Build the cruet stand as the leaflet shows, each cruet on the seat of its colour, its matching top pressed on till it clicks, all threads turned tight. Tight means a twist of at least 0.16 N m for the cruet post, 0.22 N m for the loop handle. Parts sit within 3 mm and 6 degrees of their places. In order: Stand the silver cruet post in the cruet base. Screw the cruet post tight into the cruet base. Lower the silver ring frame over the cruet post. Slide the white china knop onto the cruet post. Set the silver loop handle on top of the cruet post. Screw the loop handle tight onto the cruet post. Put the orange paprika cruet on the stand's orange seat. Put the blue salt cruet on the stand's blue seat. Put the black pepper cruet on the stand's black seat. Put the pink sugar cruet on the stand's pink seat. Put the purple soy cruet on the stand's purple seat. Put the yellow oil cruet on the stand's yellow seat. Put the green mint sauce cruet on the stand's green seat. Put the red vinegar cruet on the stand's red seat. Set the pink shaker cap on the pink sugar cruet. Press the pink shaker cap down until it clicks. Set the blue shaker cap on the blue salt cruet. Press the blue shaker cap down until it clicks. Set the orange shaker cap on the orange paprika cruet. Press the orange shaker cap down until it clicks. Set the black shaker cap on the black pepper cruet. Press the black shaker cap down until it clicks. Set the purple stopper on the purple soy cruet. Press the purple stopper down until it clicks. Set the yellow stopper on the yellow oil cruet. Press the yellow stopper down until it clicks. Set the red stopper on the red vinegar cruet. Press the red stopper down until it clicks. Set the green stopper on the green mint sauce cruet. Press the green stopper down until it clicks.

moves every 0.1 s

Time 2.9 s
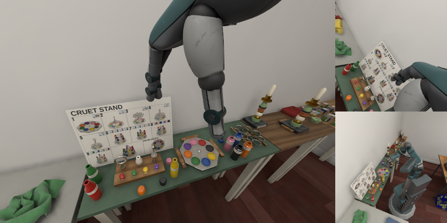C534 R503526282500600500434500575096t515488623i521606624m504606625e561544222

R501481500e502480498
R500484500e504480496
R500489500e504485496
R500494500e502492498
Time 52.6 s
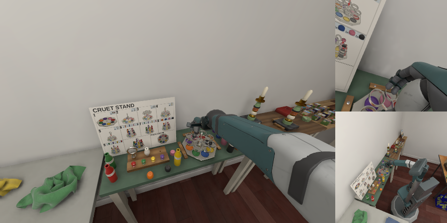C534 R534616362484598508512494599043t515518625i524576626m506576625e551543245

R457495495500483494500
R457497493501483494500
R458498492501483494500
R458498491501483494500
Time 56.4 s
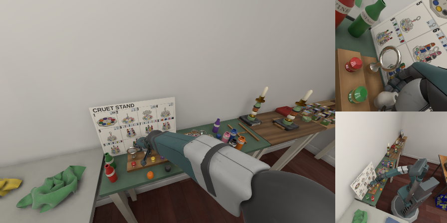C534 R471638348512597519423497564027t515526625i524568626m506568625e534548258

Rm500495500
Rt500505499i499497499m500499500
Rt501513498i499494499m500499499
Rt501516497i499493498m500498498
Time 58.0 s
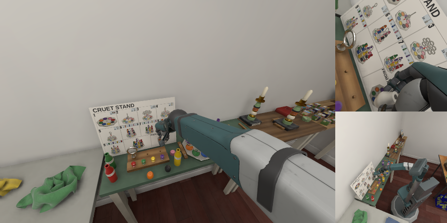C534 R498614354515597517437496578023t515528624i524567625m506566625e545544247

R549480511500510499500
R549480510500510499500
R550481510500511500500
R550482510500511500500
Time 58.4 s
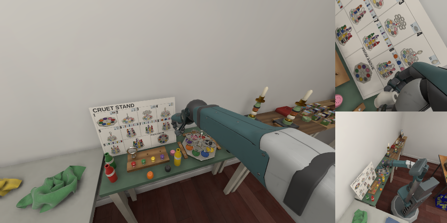C534 R518606358517598514450496586023t515528624i524567626m506566625e549543243

R551483510500511499500
R551486510500511499500
R551492509500511499500
R547499508500510499500
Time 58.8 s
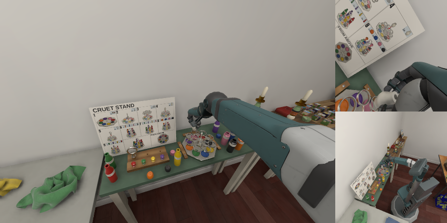C534 R538601362519598511464497593023t515528624i524567626m506566625e550543242

R539507507500508499500
R527513506500505499500
R516516503500503500500
R508512501
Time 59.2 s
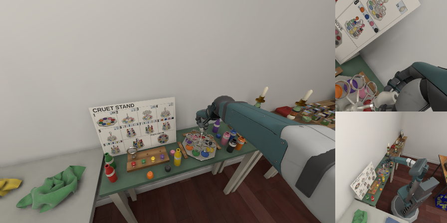C534 R548607363520598509471497596023t515528624i524567626m506566625e551543244

R503506500
hold
hold
hold
R501500500500504503500
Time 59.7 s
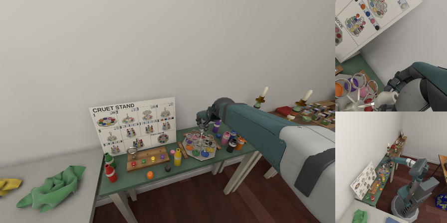C534 R548608364520597509471497596023t515528624i524567626m506566625e551543245

R502501499500507505500
R501501499500505504500
hold
R500500500
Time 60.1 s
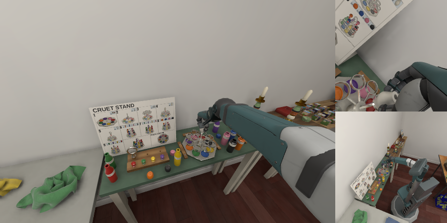C534 R548608363516598508477496597023t515528624i524567626m506566625e551543244

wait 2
R500501500
R500502500
R500503500
R500504500
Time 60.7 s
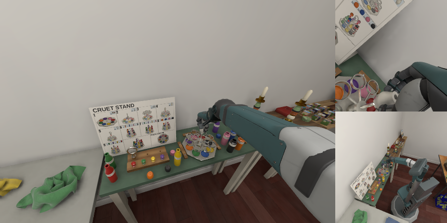C534 R548609363516598508477496597023t515528624i524567626m506566625e551543245

R500504500
R500503500
R500502500
Rt500515496m501493497
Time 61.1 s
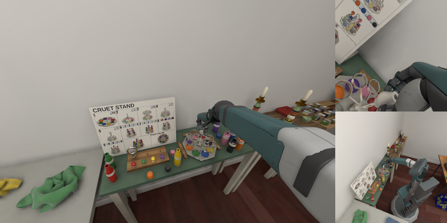C534 R548611363516598508477496597023t515528624i524567626m506566625e551543245

hold
hold
R500508500
R500517500
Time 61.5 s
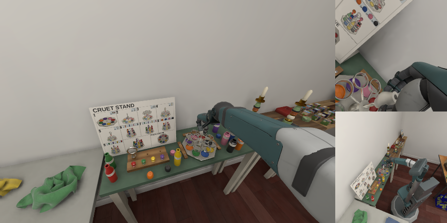C534 R548613364516598508477496597023t514528624i524567626m507566625e551543245

R500523500
R500524499
R500523500
R500518500
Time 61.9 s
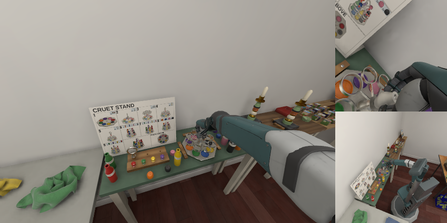C534 R548623363516598508477496597023t514528624i524567625m507566625e551543248

R500510500
hold
Rt503515496
hold
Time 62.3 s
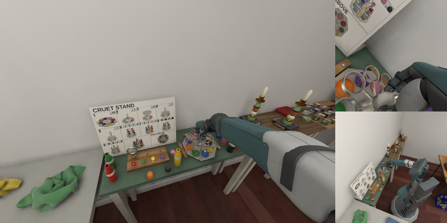C534 R548624364516598508477495597023t514528625i524567625m507566625e551544249

Rt502511497i499493498m499494498
Rt500504499i500498499m500498499
Rt499499500i500501500m500501500
Rt499497500i500503500m501504500
Rt499495500i500505500m500505500
Rt500490500i499509500m500510500
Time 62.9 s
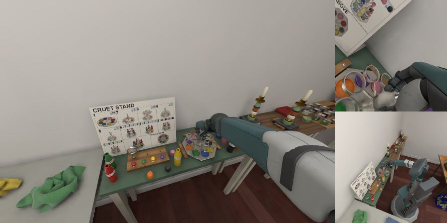C534 R548624363516598508477496597030t514525625i524570625m507570625e551544249

Rt501492500m500506500
Rt501496500i500503500
hold
hold
R500499500t501500500
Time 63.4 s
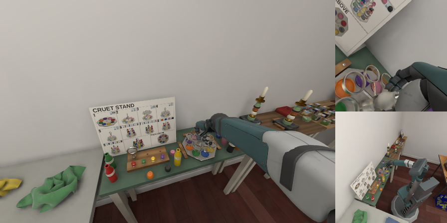C534 R548624363516598508477496597043t514518625i524576625m507576625e551544249

R500492500
R500484500
R500478500
R499476499
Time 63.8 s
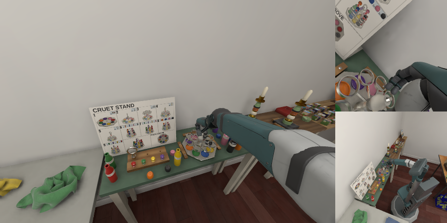C534 R548617363516598508477496597043t515518625i524576625m507576625e551543247

R494477498500499500500
R487479497500498501500
R475481495500496501500
R464483493500494502500
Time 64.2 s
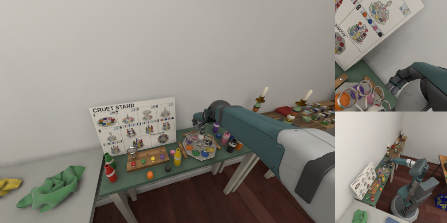C534 R540608362514599509473495596043t515518625i524576625m507576625e551543244

R455487491500493503500
R451491490500492503500
R449495489499492503500
R448497488499492503500
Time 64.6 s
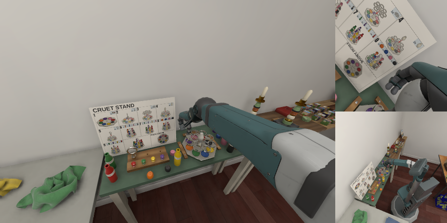C534 R520605358510599510462495593043t515518625i524576625m507576625e550543242

R447498488499492503500
R447499488499492503500
R447501489499492503500
R447502488499492503500
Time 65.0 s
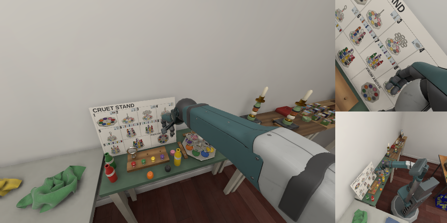C534 R499605353505599509452494587043t515518625i524576625m507576625e547543243

R447503488499492503500
R447503488499493503500
R447505488499493503500
R448505488499493503500
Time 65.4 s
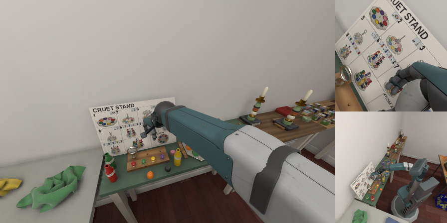C534 R477606349500600508443494582043t515518625i524576625m507576625e543544248

R448507488499493503500
R450509488498494503500
R457513490499495503500
R466516492499497502500
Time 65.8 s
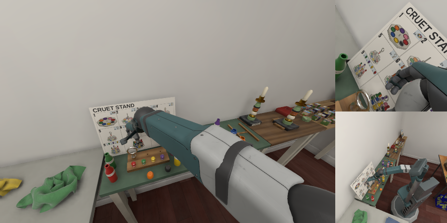C534 R458611345497600506437493577043t515518625i524576625m507576625e536546253

R478517494499498501500
R488516496500499501500
R496510498
hold
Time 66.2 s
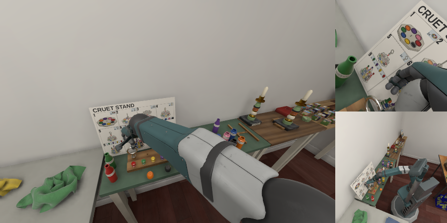C534 R453616344495600506435493576043t515518625i524576625m507576625e533547255

R499500499
hold
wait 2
Rt500506500i500495500m500495500
hold
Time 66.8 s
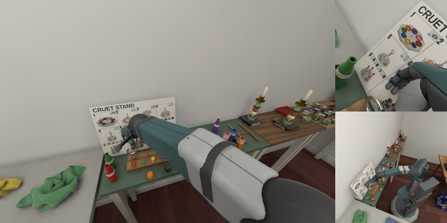C534 R453616343495600506435493576041t515519625i524575625m507575625e533547255

Ri500495500m500495500
Rt500505500i500495500m500495500
Rt500504499i499498500m499498500
Rt500502500i500498500m500498500
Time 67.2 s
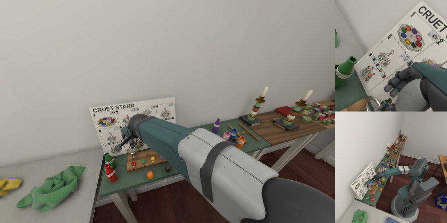C534 R453616343495600506435493576028t515526624i524568625m507569625e533547255

Rt500505499i500497499m500498499
Rt500499500i500499500m500500501
R500505500t500499500m500499500
R501513500
R501521500
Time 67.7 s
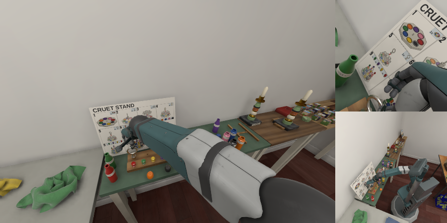C534 R453619343495600506435493576026t515526624i524567625m507567625e532547256

R500526500
R500528500
R500529500
R501527499
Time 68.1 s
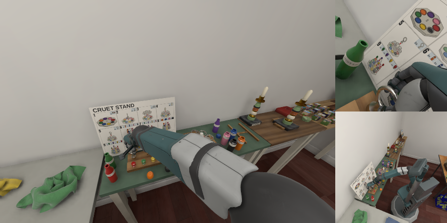C534 R453631343495600506435493576026t515526624i524567625m507567625e530549258

R501522499
R500515500
hold
hold
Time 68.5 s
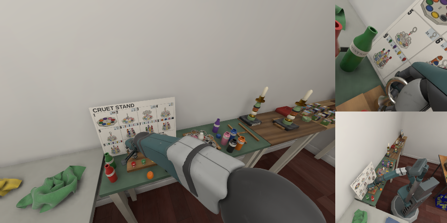C534 R453638343495600506435493576026t515526624i524567625m507567625e529550260

hold
hold
Rt500504500i500495500m500495500
hold
Rt500504500i500495500
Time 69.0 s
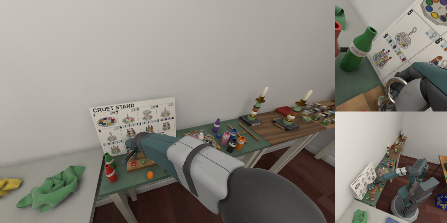C534 R453637343495600506435493576019t515529624i524563626m507563625e529550260

Rt500504500i500494500m500495500
Ri500495500m500495500
Rt500504500i500494500m500495500
Rt500504500i500494500m500495500
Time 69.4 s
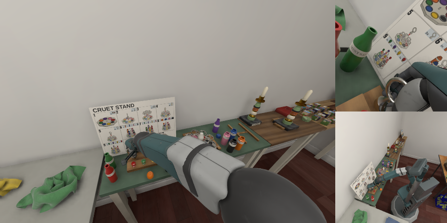C534 R453637343495600506435493576010t516533624i524557626m507558625e529550260

Rt500504500i500494500m500495500
Rt500499500i500499499m500495500
Rt500504499i499496498m500499499
Rt501510496i498494497m499497497
Rt501517494i498492497m499495496
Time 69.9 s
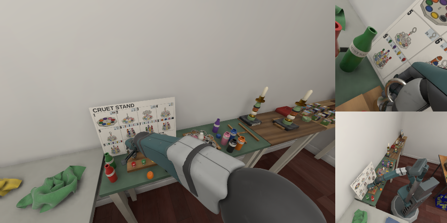C534 R453637343495600506435493576007t515534624i524555625m507555625e529550260

R500499500t501514496i498493498
R500491500t501510497i499494498m500496498
R501482500
R505475500500501500500t502510497
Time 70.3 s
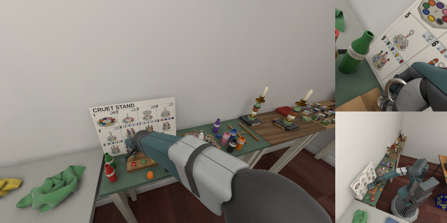C534 R453634343495600506436493576005t515535624i524555625m506555625e530549259

R512473502500502500500t502511497
R524472505500504500500t502512496i498493498m499495498
R536474508499506499500t502514495m499494497
R544476509499508499500t502515495i498492497
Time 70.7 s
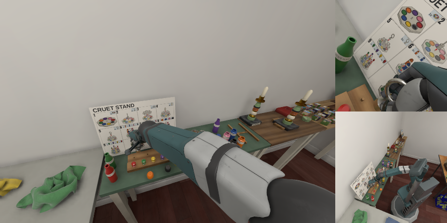C534 R463623345496600505440493580005t515535624i524555626m506555624e536546254

R549479511499509499500i498491497m500494498
R551481511499510499500
R552482511499510499500
R552483511499510498500
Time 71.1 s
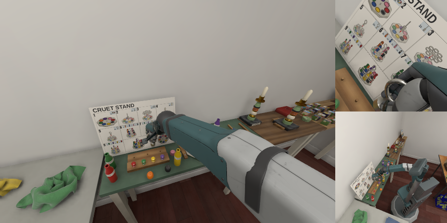C534 R483614349498600504452495587004t514535624i524554626m506554625e543544248

R553483512498510498500
R553484512498511498500
R554484512498511499500
R554484512498511499500
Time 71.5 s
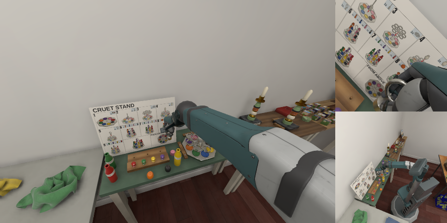C534 R505608353500600502466498594004t514535624i524554626m506554625e548543244

R554484512498511498500
R555485513498511498500
R555487513498511499500t504515495
R555491514498511499500
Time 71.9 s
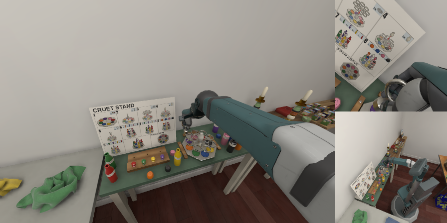C534 R527601358501600499482502598004t514535624i524554626m506554625e550543244

R554496514497511499500
R547504512498509499500
R538511510499507499500
R524515506499504499500
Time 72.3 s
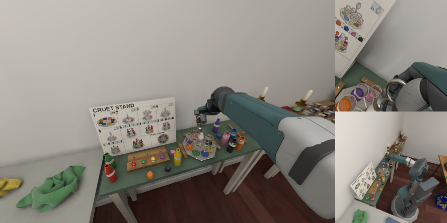C534 R545603363502600495495505600004t515535624i524554626m506554625e551544248

R513515503499502500500
R506510501500501500500
hold
hold
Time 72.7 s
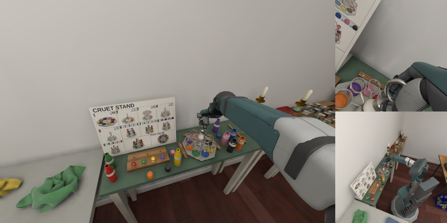C534 R548607363502600495498505600004t515535624i524554626m506554625e551544249

hold
R500501501504500500500
R500503502507500500500
R500502501506500500500
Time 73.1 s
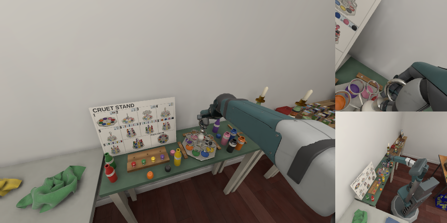C534 R548608364502600500497500600004t515535624i524554626m506554625e551543248

hold
hold
Ri497491496
hold
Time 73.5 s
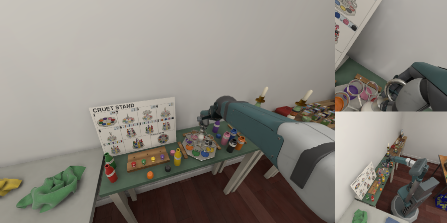C534 R549608364502600502497498600004t515535624i524554626m506554625e551543247

R501500500
R501502500
R500503500
R500503500
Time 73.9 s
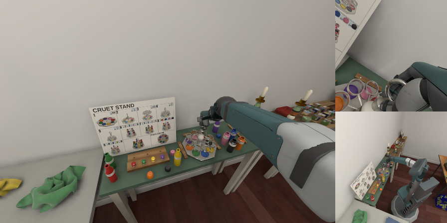C534 R549609364502600502498498600004t515535624i523555626m506554625e551543247

R500503500
R500503500
R500502500
hold
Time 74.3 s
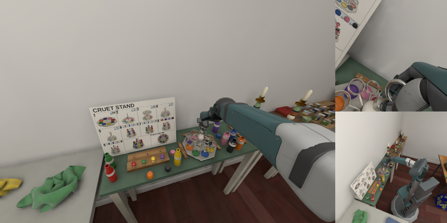C534 R549610364502600502497498600004t515535624i523554625m506554625e551543247

hold
R500496501
R501492501
R501492500
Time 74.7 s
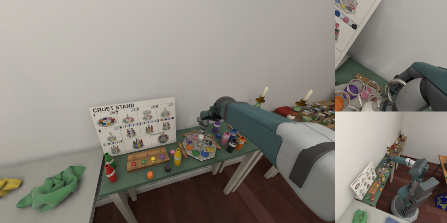C534 R549608364502600502498498600004t515535624i523555626m506554625e551543247

hold
R500499500
hold
hold
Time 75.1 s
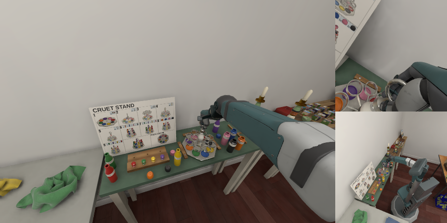C534 R549608364502600502498498600004t515535624i523555626m506554625e552543247

R499500498504498499500
R499501497507497498500
R499500497505497498500
hold
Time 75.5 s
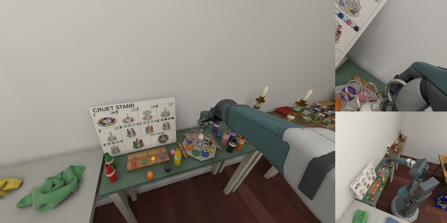C534 R549608364505600509494492599004t515535624i523555626m506554625e551543244

hold
hold
R501501500
R501502500
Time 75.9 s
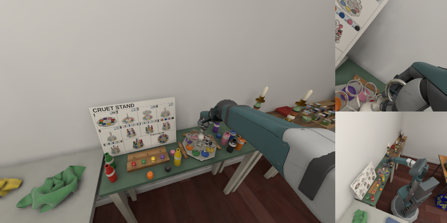C534 R549608364505600508494492599004t515535624i523555626m506554625e551543244

R500502500t502516495i499491497m500496498
R500503500
R500504500
R500504500
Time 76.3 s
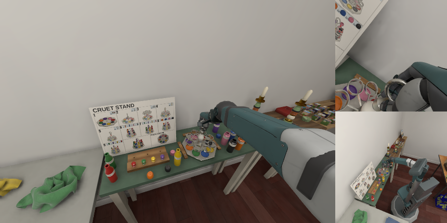C534 R549610364505600508494492599004t515536624i525554626m506554625e551543244

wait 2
Rt501508498i499496499m500498499
Rt500501500i500500501m500500501
Rt500498500i500502500m500502500
Rt500496500i500504500m500504500
Rt500490500i500514499m500512500
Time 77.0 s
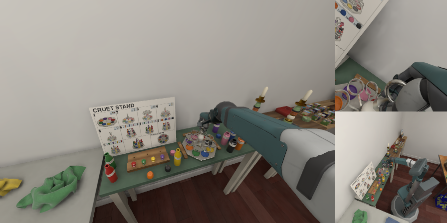C534 R549610364505600508494492599010t514532625i525557626m506557625e551543244

R500499500t501477499i499527498m500526499
R501496500t501474499i500528499m500527500
R501493500t500482500i499520500m500521500
R500491500t500492500
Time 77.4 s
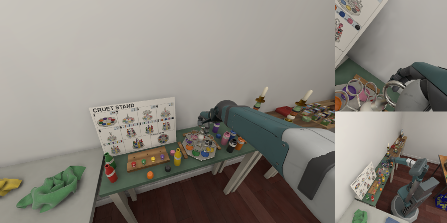C534 R549608364505600508494492599064t515507624i524586625m506586625e551543244

R500490500
R500490500m500501500
R500491500
R499492501499501501500
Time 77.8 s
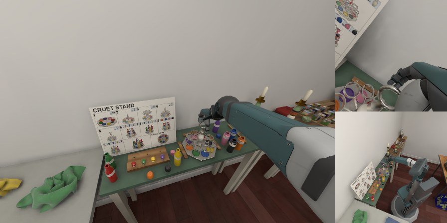C534 R549604364505600508494492600066t515506624i524588626m506587625e551543243

R499494502498502502500
R499496503497502502500
R499496504497501501500
R499496503497501501500
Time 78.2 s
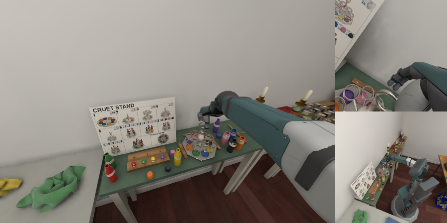C534 R548602365503600504497496600066t515506624i524588626m506587625e551543246

R499495503497502502500
R498495503497502502500
R498496503498502501500
R499497502499501501500
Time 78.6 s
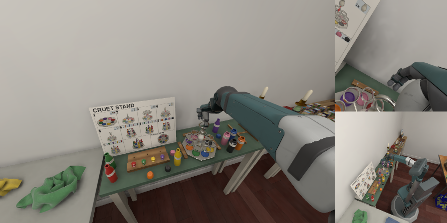C534 R547600366500600500500500600066t515506624i524588626m506587625e551544248

hold
hold
hold
R494500508500499500500
R488500516500497500500
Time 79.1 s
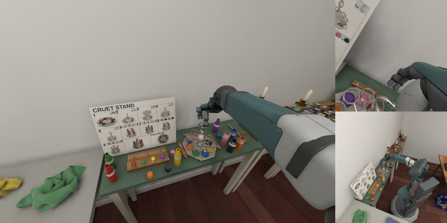C534 R546600368500600500499500600066t515506624i524588626m506587625e551544250

R488501520
R493500519
R501500518
R507500517500501500500
